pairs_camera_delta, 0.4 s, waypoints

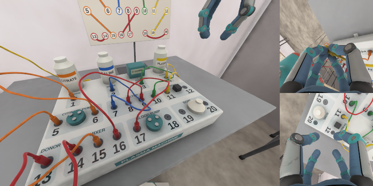R 190 -149 234, -5 83 55, -11 -55 83, 42, tips 0 -27 123, 28 0 123, 0 28 123, -28 0 123. L -401 -95 143, 9 99 9, -55 -3 84, 6, tips 0 15 122, 6 0 122, 0 -4 122, -13 0 122. Base. Head 0 41. Camera 1078, 0 -75 -66

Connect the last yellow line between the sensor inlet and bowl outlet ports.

R: position x=+10 y=-6 z=+15 rotation rx=-4.5 ry=+13.4 rz=+9.2 grip=-1 thumb thumb_x=+0 thumb_y=+0 thumb_z=+0 index index_x=-1 index_y=+0 index_z=+0 middle middle_x=+0 middle_y=-1 middle_z=+0 ring ring_x=+0 ring_y=+0 ring_z=+0 | L: position x=+0 y=-73 z=-38 rotation rx=+9.5 ry=+13.3 rz=+1.0 grip=-6 thumb thumb_x=+0 thumb_y=-12 thumb_z=-6 index index_x=-19 index_y=+0 index_z=-14 middle middle_x=+0 middle_y=+18 middle_z=-13 ring ring_x=+17 ring_y=+2 ring_z=-9 | base forward=+0 left=+0 turn_left=+0.0
